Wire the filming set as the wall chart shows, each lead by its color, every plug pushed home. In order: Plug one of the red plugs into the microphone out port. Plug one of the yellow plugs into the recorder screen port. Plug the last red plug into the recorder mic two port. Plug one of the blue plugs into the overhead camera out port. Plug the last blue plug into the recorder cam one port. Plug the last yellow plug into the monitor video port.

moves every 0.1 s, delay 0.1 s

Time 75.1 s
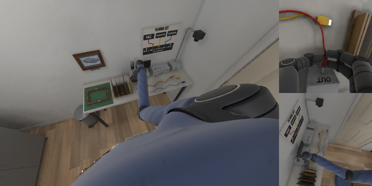C556 R486721444480598492410478462004t500484659i515510660m485512661e510671320

hold
hold
R498498503t500513493i500490495m500489494
R497498506499500499500t500511494i500492496m500491495
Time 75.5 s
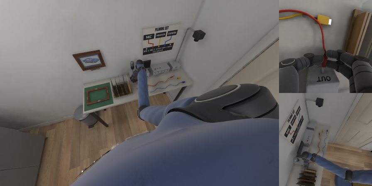C556 R486721444480598492410478462004t500484659i515510660m485512661e510671320

R497497508t500509495i500494497m500493496
R497497509500500500500t500507497i500496498m500494497
R497498508t500505498i500497499m500495498
R497498507
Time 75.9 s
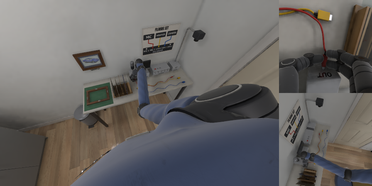C556 R485721447480598491410478462005t500484659i515510660m485512661e510669324

R496498508
R496499509m500495498
R496499508i500497499
R497499506
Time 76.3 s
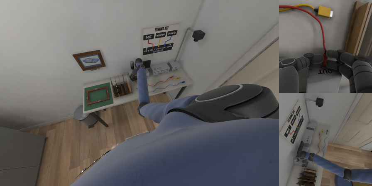C556 R484721450480598491410478462005t500484660i515510660m485512661e510668327

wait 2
R498499502
R498499501
R499499499
R499499498
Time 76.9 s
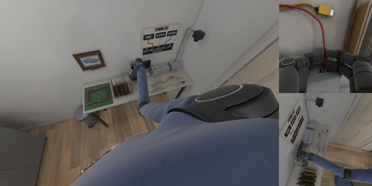C556 R484721451480598491410478462005t500484660i515510660m485512661e510668327

R499499498
hold
R499499498
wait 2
Rt500502498i500501499m500499498
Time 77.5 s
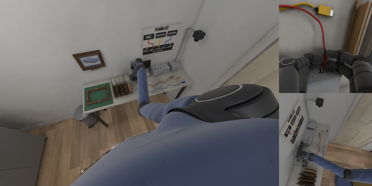C556 R484720450480598491410478462005t500484660i515510660m485512661e510668326

Rt500497499i500507500m500505499
Rt500493499i500511500m500509499
Ri500511501m500509500
Rt500495500i500506500m500508500
Rt500498500m500504500
